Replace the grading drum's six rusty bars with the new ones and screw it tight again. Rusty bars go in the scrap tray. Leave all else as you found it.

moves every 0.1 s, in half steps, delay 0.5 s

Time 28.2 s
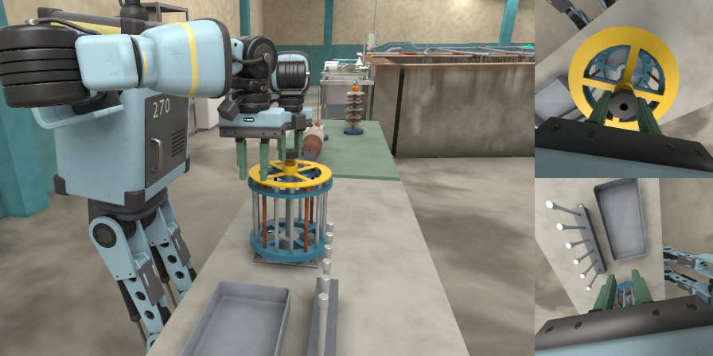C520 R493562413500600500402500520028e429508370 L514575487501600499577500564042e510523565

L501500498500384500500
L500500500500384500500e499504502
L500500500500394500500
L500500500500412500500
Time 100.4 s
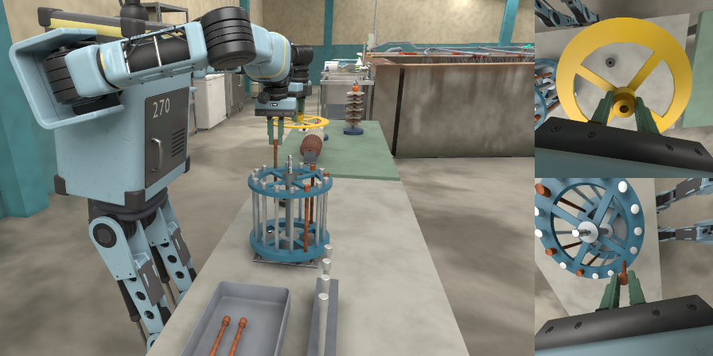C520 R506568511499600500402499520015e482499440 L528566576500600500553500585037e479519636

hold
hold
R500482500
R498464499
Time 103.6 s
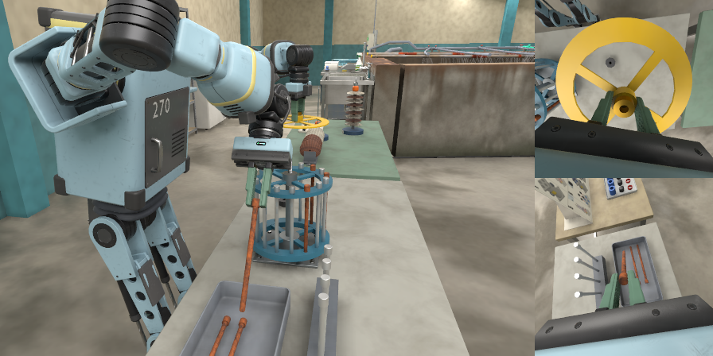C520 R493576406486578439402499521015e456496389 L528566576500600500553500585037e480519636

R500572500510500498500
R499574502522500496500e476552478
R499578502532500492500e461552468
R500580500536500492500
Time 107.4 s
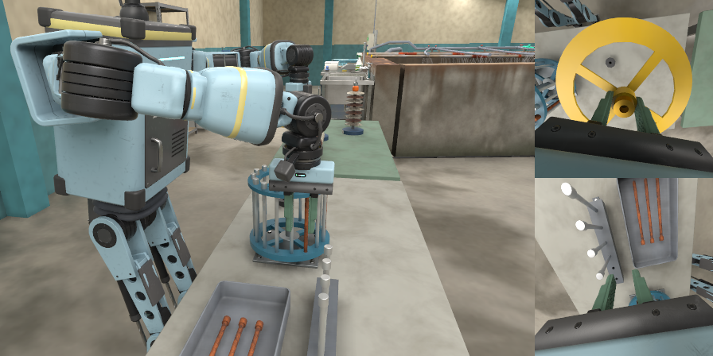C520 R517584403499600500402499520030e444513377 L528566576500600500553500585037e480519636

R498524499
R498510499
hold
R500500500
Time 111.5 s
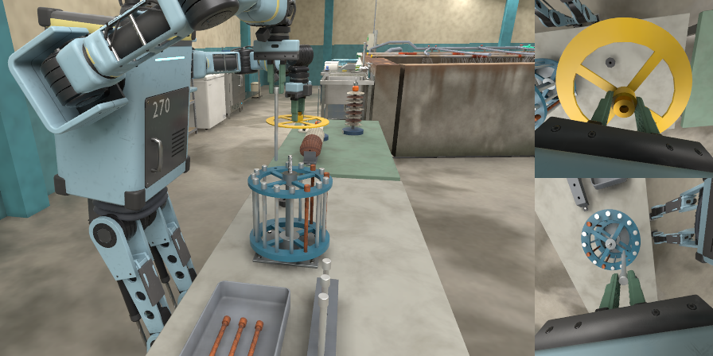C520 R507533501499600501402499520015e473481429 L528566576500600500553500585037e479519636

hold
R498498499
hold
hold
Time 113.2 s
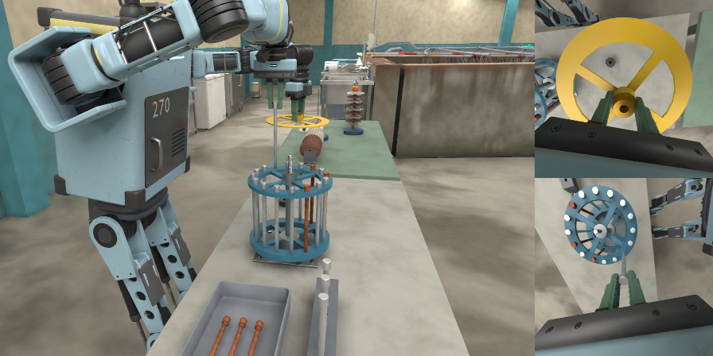C520 R506545511500600501402500520015e478487439 L528566576500600500553500585037e479518636

R497568501e511528501
R499592502e516544504
R500602500e516550504
R498604499e515552506
R498598499e511550508
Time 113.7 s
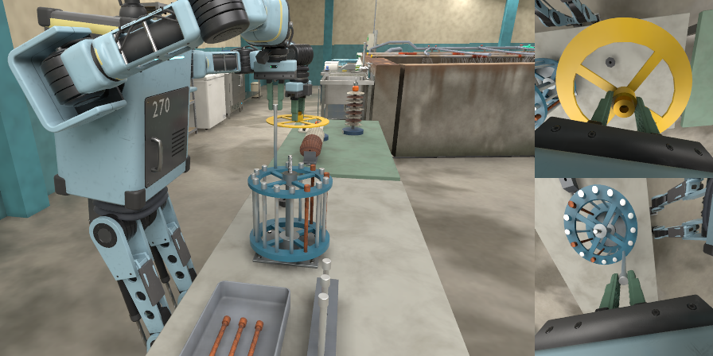C520 R506547511500600501402500520015e478487440 L528566576500600500553500585037e479518636

R500586500
R500562500498498499500
R500540500
R500524500
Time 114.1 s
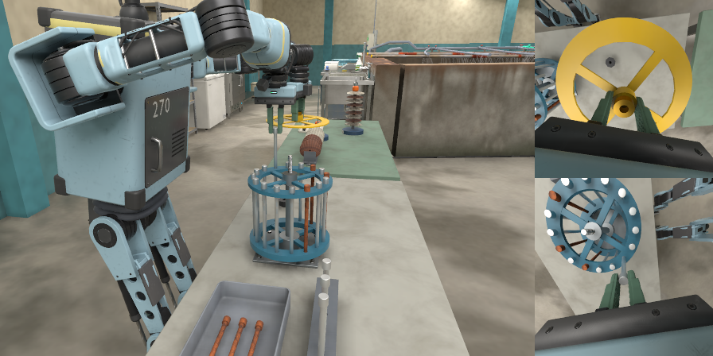C520 R506565511500600501402499520015e481496440 L528566576500600500553500585037e479518636

R498520499
R498512499
hold
hold
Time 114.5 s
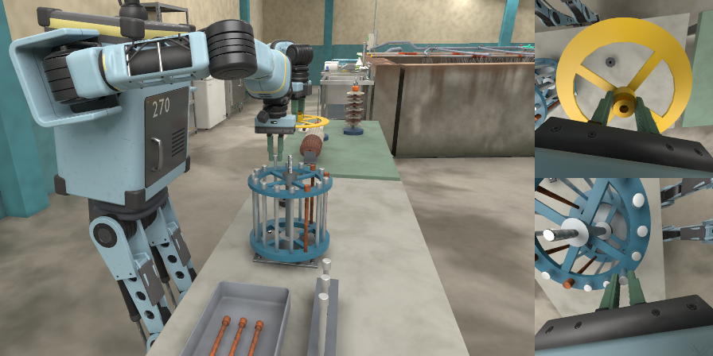C520 R506584511500600500402500520015e483506442 L528566576500600500553500585037e479518636

R500500500500500500513
hold
hold
hold
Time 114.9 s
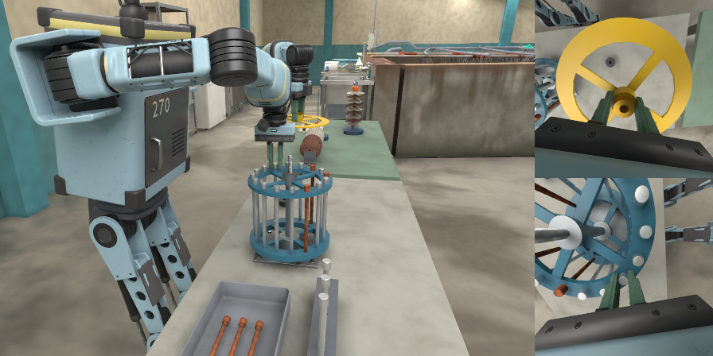C520 R506589511500600500402500520015e483508442 L528566576500600500553500585037e479518636

R500496500
R500484500
R501468498
R506456497
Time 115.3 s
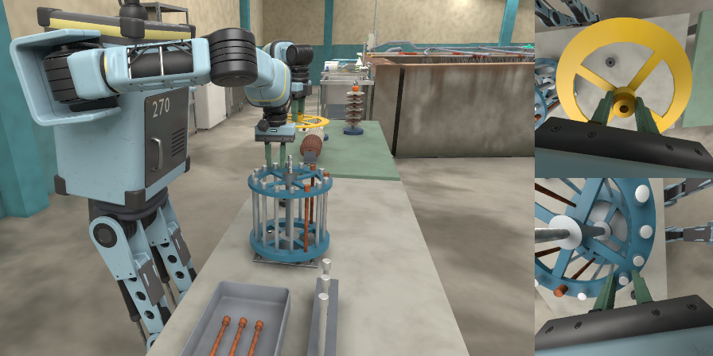C520 R506589511500600500402500520028e483509443 L528566576500600500553500585037e479518636

R516454495e496472495
R544466490e499484502
R571480486e502504508
R589494482e504520518
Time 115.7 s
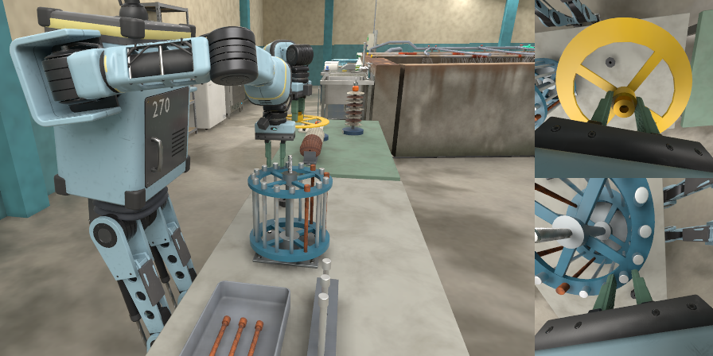C520 R506587511500600500402500520028e483508442 L528566576500600500553500585037e479518636

R595500480e504526527
R577512483500500500500e505528530
R552526487
R525540495
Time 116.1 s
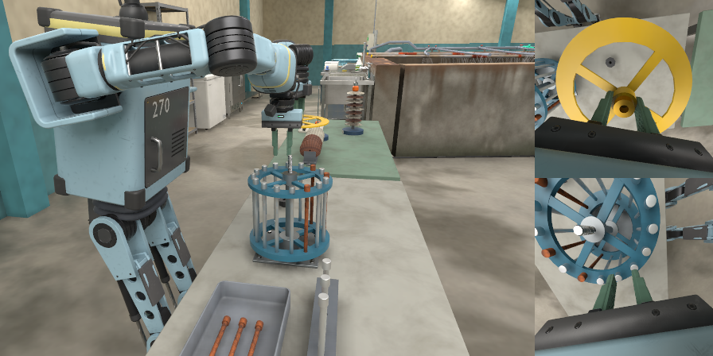C520 R513578509500600500402500520028e482503442 L528566576500600500553500585037e479518636

R509546500
R502538501
R501522498
R498510499
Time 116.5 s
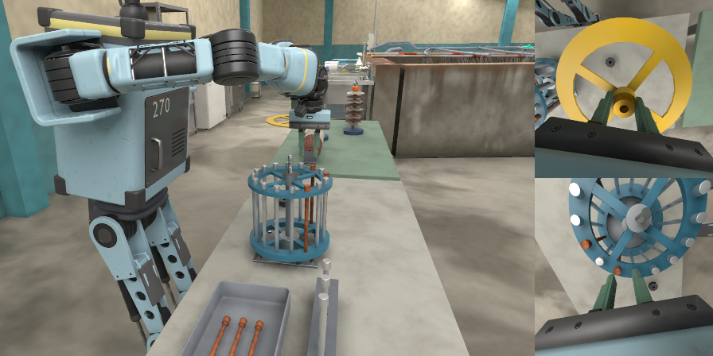C520 R531580505499600500402499520028e483509447 L528566576500600500553500585037e479518636

hold
hold
R501498498500500500472
hold
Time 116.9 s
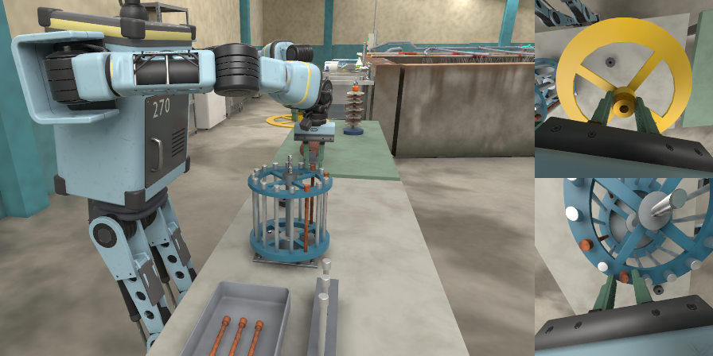C520 R533588505499600500402499520028e484515450 L528566576500600500553500585037e479518636

hold
R500500500
hold
hold
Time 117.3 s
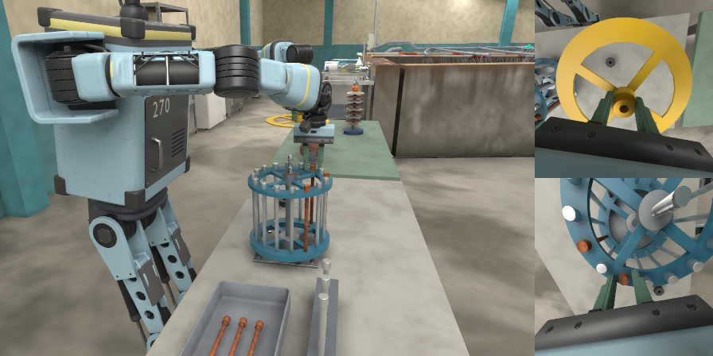C520 R533589505499600500402499520028e484516449 L528566576500600500553500585037e479518636

R500484500
R500464500
R500436500e497460496
R498416499e496448495
R498402499e493444496
R497398501e493446501
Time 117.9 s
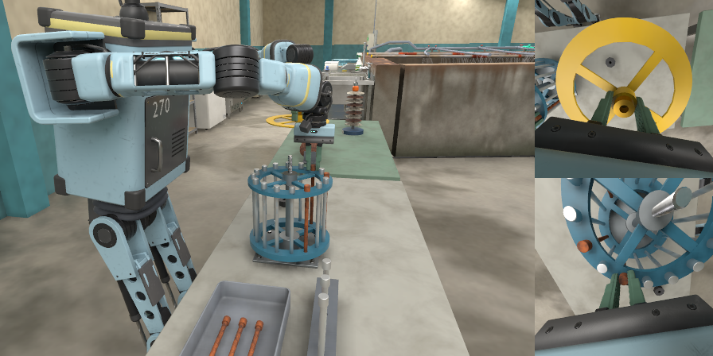C520 R533589505499600500402499520015e484516449 L528566576500600500553500585037e479518636

R499394502e491448504
R500402500e490454506
R500426500e492464507
R497454501
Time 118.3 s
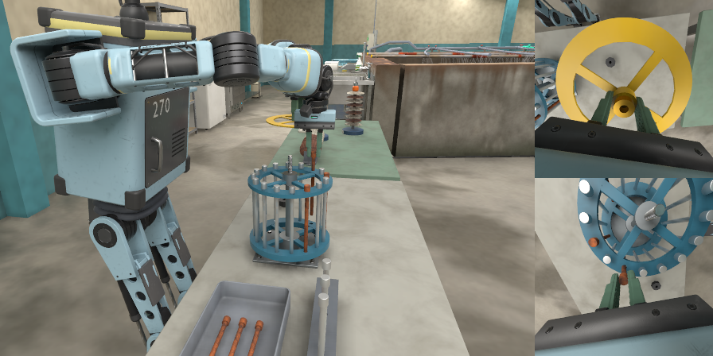C520 R533576505500600500402499520015e483508448 L528566576500600500553500585037e479518636

R498478499
R500490500
hold
hold
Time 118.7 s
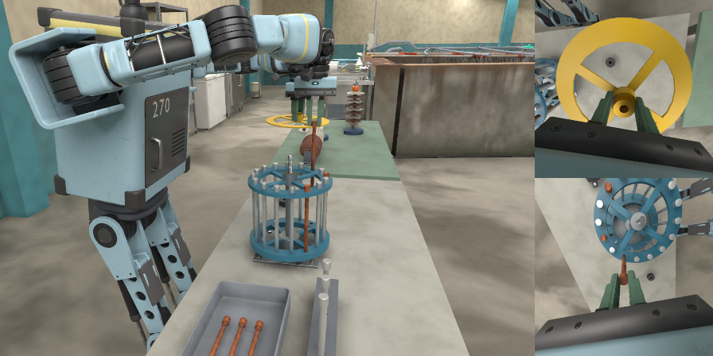C520 R533554505499600500402499520015e481497449 L528566576500600500553500585037e479518636

hold
R500482500
R499464497
R497444494498500499500
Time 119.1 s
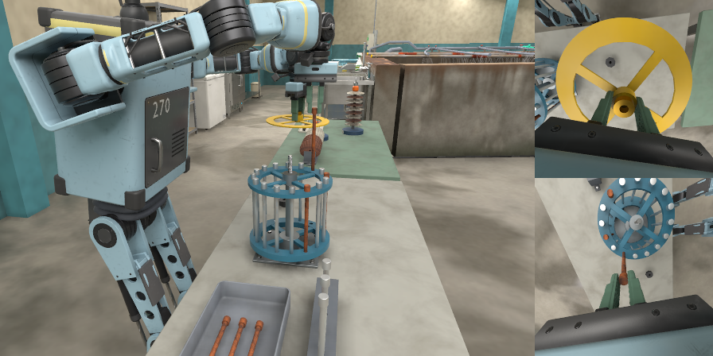C520 R533547505499600500402499520015e480494449 L528566576500600500553500585037e479518636

R494438486496502500500
R485454460492502502500
R475478432487500502500e488472450
R469498409483500502500e485474431
R464510394479500505500e484480423
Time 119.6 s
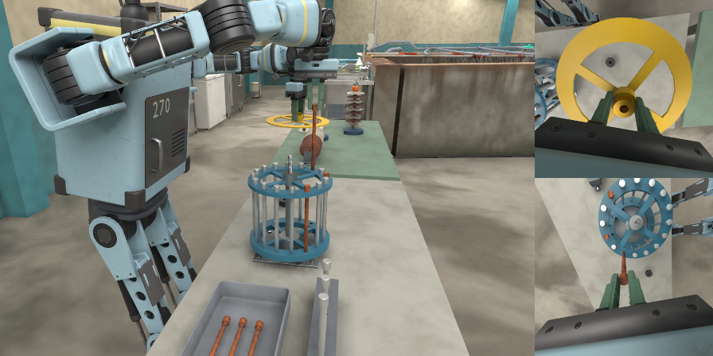C520 R533544505499600500402499520015e480492450 L528566576500600500553500585037e479518636

R461518391478500507500e484490423
R462514393478500504500e479490425
R462512393478500504500e473488431
R460516392478502507500e473492436
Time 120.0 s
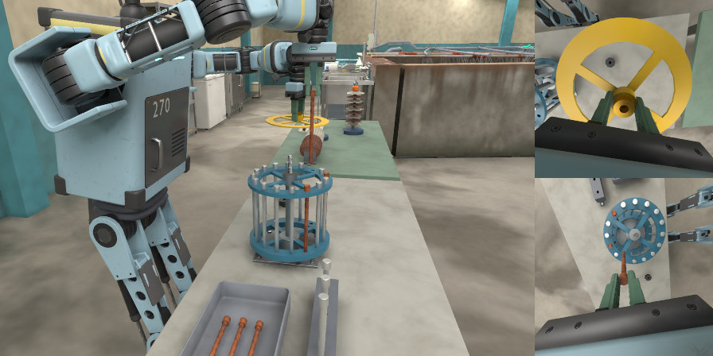C520 R530534497498600494402500520015e478486445 L528566576500600500553500585037e479518636

R461516395479502505500e472494437
R461524395478500504500e471500439
R463532396478500504500e474504443
R464536401479500505500e474508447
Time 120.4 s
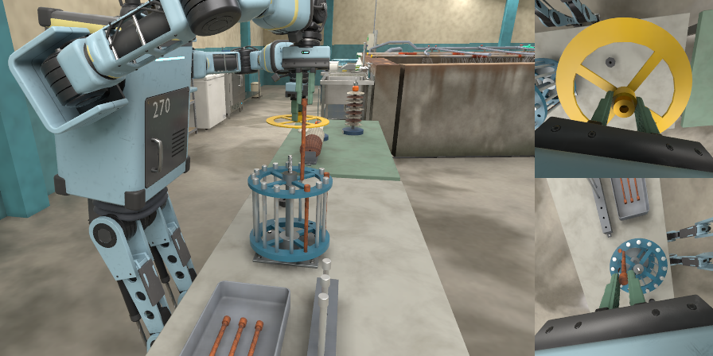C520 R522537473496598478402500520015e474483427 L528566576500600500553500585037e479518636

R466550407479500505500e480518453
R469554413480500503500e481520460
R472570421481502506500e490530468
R475580432484502505500e498536474
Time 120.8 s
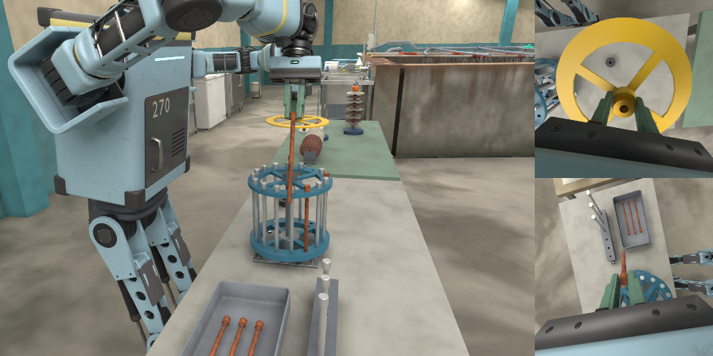C520 R513542450492592462402500521015e467482413 L528566576500600500553500585037e479518636

R480590444485500503500e505542482
R483594455487500502500e512546490
R488598467490500502500e516550500
R490606476492500502500e524560506
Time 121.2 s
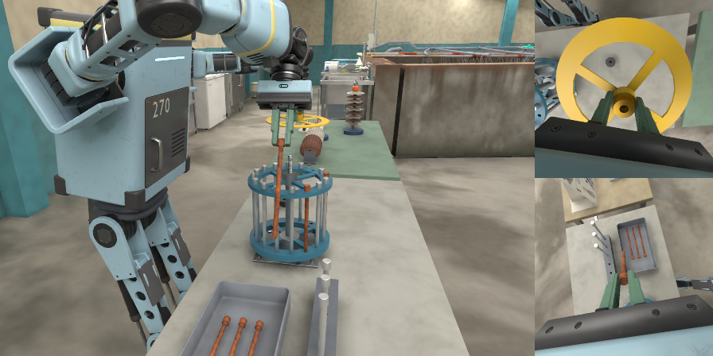C520 R506553429490585449402501520015e462485402 L528566576500600500553500585037e479518636

R496604486493500501500e526560514
R497606494495500502506e524574515
R501590498e514576508
R500578500e504574500
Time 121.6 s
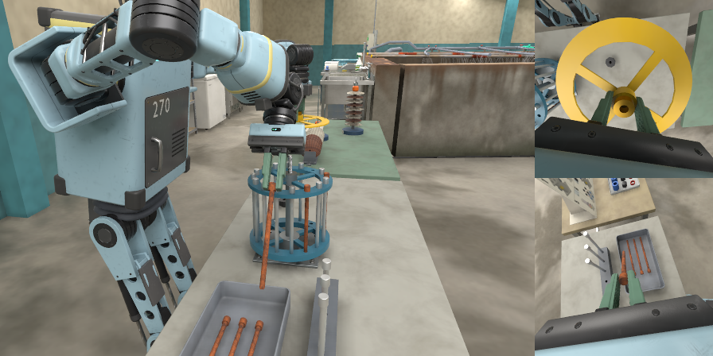C520 R501572416487579439402500521015e463494398 L528566576500600500553500585037e479518636

R497576501510500498500e494562490
R500574500521500495500e479554475
R501576503532500492500e465554463
R499582502536500492500
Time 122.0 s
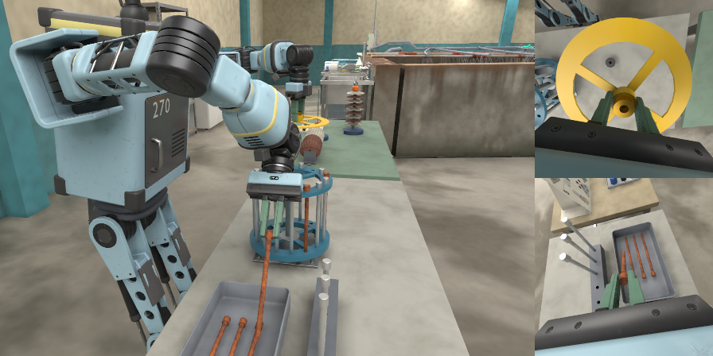C520 R499596412486575435402500521015e468509400 L528566576500600500553500585037e479519636

R502580501539500491500
R501580503539498491500
R501576503537498490500
R501570503533500493500
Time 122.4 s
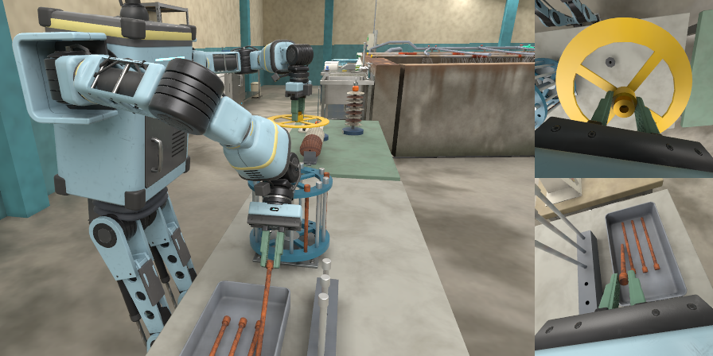C520 R500613412487579440402500521016e467523398 L528566576500600500553500585037e479518636

R501548503525500495500
R499526502515500497500
R502510501506500497500
hold
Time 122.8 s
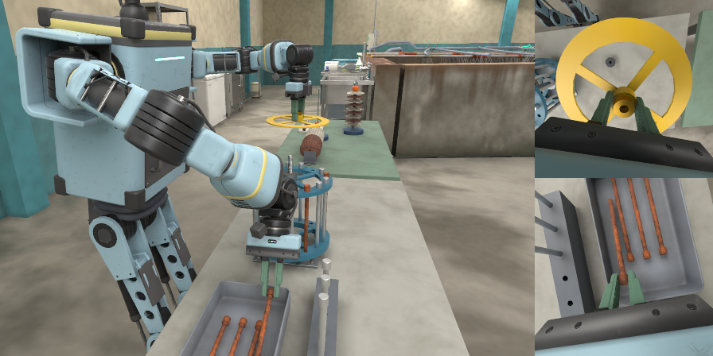C520 R500631413492593464402500521015e459533391 L528566576500600500553500585037e479518636

R500500500
hold
R498500499500500500510
hold
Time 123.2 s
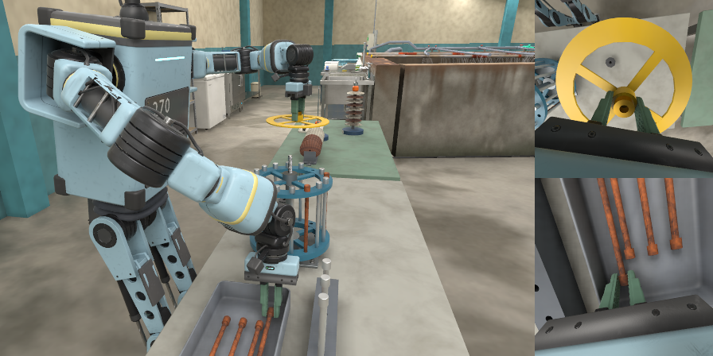C520 R500642413496598482402500521015e454539388 L528566576500600500553500585037e479519636

hold
R500500500
R500498500
R500484500502500501500
R500462500504500500500e494472486
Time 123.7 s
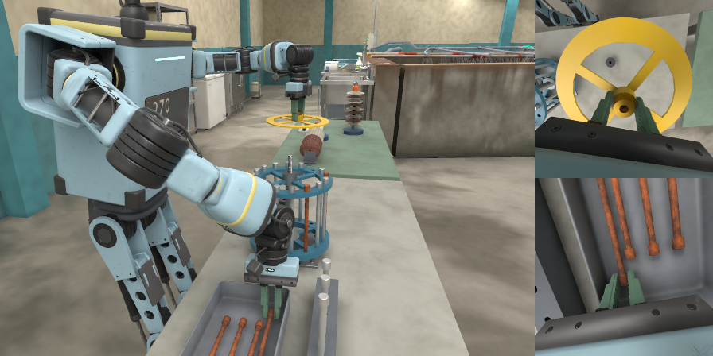C520 R500642413497598482402500521020e453540388 L528566576500600500553500585037e479518636

R499432502507500499500
R499408502507500499500
R502396501508500498500
R504392497510500498503
R508392493509500500500e472446476
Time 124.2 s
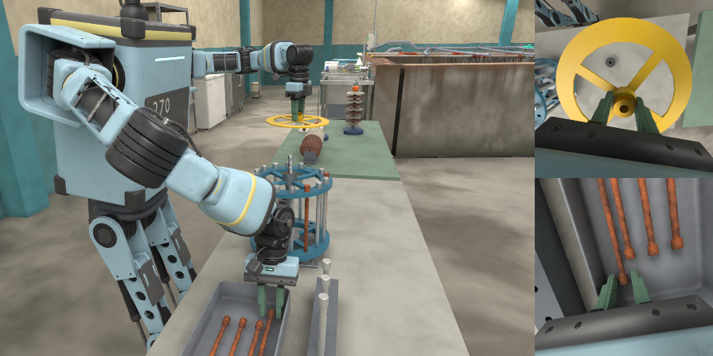C520 R500641413496598483402500521025e453539387 L528566576500600500553500585037e479519636

R513394489509498500500e476448481
R521398482510498498500e476456485
R531404471507500499504e482464491
R546414457507500499500e496470498
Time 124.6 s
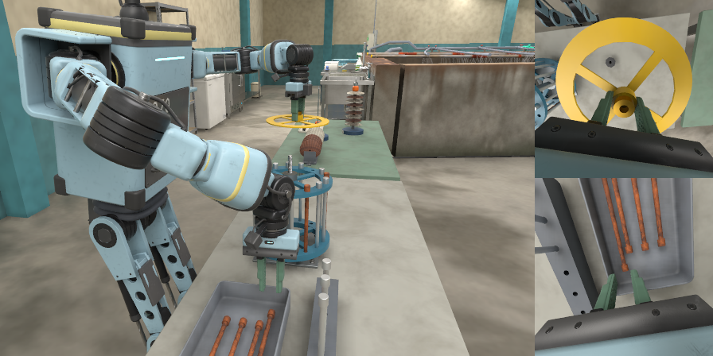C520 R500622413498599488402500521025e448528381 L528566576500600500553500585037e479518636

R557436444e511480506
R569460435503500499500e525492516
R573482432e535500523
R558514443e537512524
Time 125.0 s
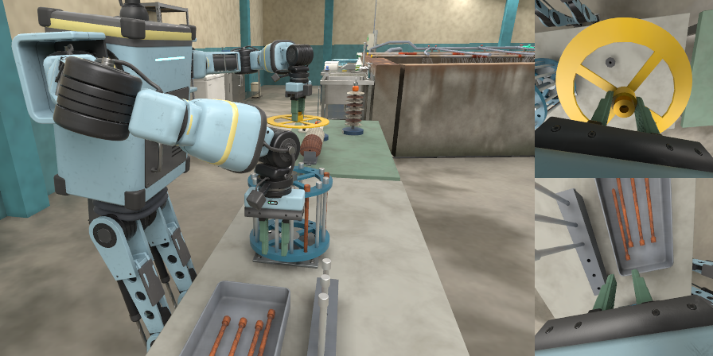C520 R503599411499600496402500520028e442518376 L528566576500600500553500585037e479519636

R541536458500500500500
R521548477
R508552493
R501542498
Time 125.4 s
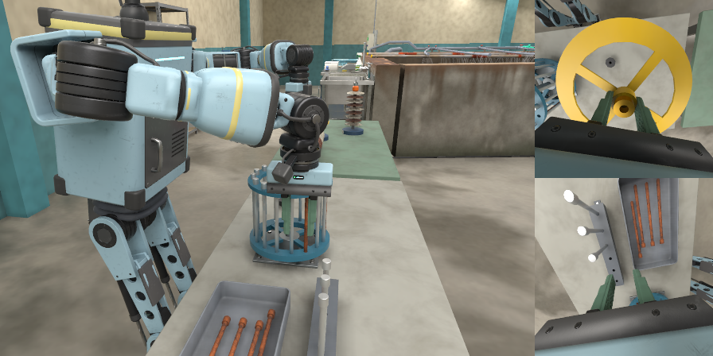C520 R515584399500600500402500520032e444513377 L528566576500600500553500585037e479518636

R500526500
R499512502
hold
R498500499
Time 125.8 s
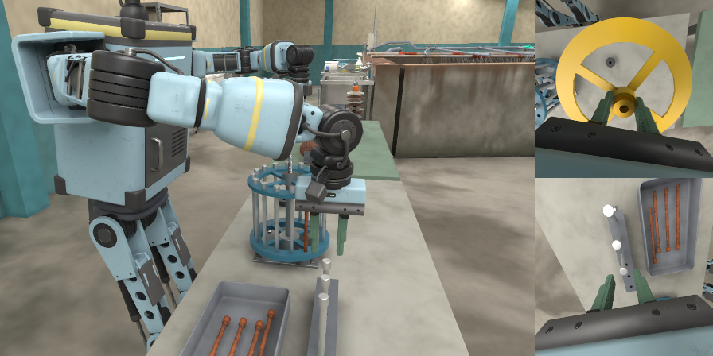C520 R525590390499600501402499520032e451517382 L528566576500600500553500585037e479518636

R498500499500500500468
hold
R500500500
hold
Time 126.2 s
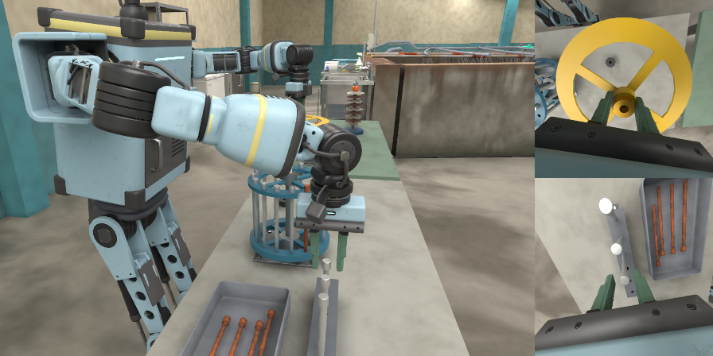C520 R525596390500600500402500520032e452520382 L528566576500600500553500585037e479518636

hold
hold
R500484500
R500464500
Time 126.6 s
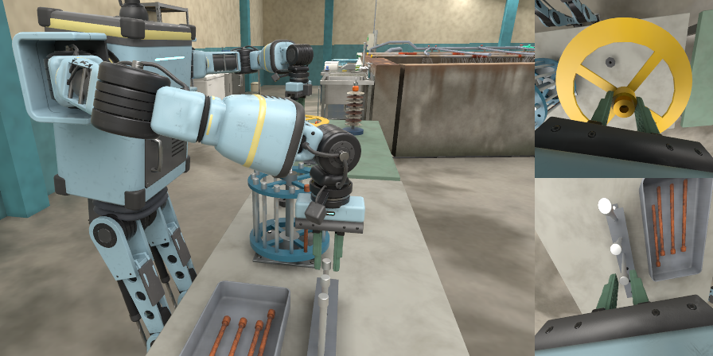C520 R525596390500600500402500520015e451520382 L528566576500600500553500585037e479518636

R500434500e494466494
R499410502e491456495
R499398502e491454495
R500396509e494456499
R499400518e498458504
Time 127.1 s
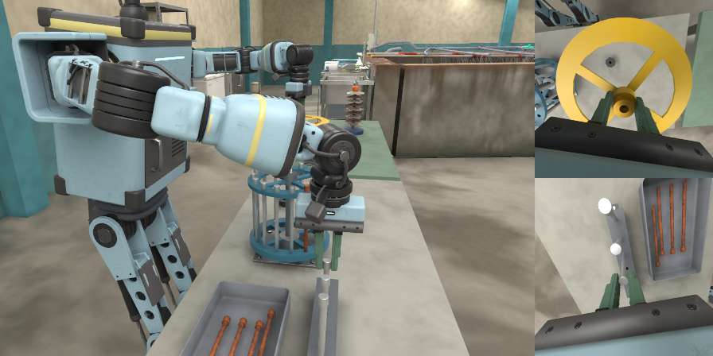C520 R525595390499600500402499520015e451520382 L528566576500600500553500585037e479518636

R502396530e502456510
R501406544e508458515
R504414556e515460519
R504424568e519464524
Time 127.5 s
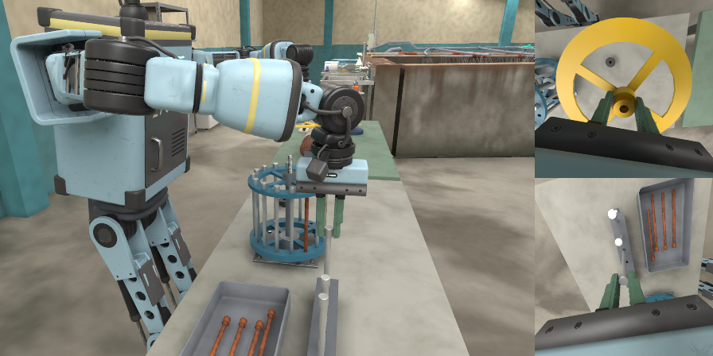C520 R525577390500600500402500520015e449511381 L528566576500600500553500585037e479518636

R504432577e522466527
R506440587e525468534
R506454594e529474538
R506464599e532474542
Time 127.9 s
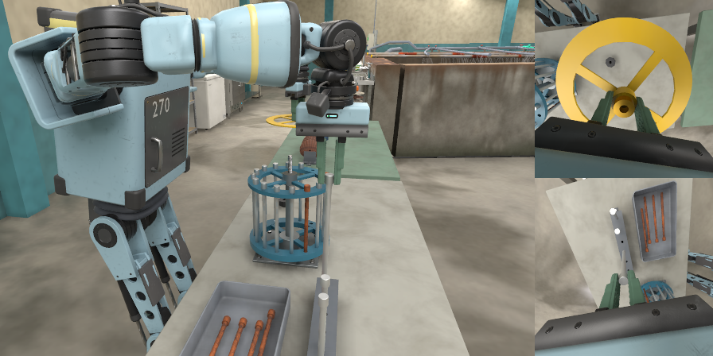C520 R525555397500600500402500520015e450502383 L528566576500600500553500585037e479518636

R505472600e533478545
R507482601e535484548
R506484603e535484553
R506492603e534488555
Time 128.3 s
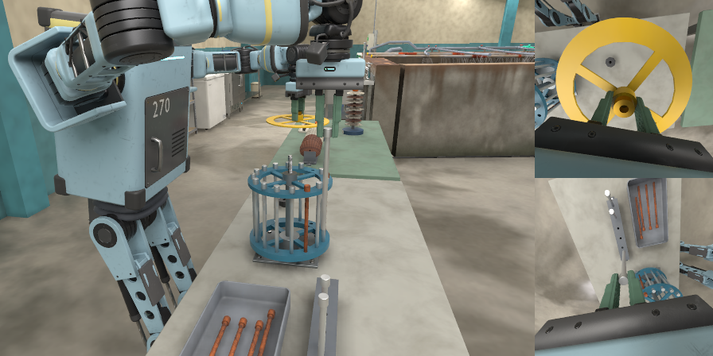C520 R526540413500600500402500520015e454494389 L528566576500600500553500585037e479518636

R508494604e535490562
R507498606e535492566
R505498605e533492570
R506502603e531496573
